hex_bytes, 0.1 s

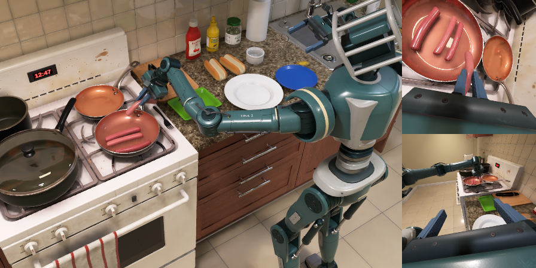R 409 1008 1583, -87 31 -39, -45 -16 88, 110. L -217 1194 1424, -58 81 0, -53 -38 75, 14. Camera 2272, 1 69 72, 100 -2 0

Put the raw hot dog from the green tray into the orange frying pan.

8008008008008008000008D27E38957F67F27FEE0E
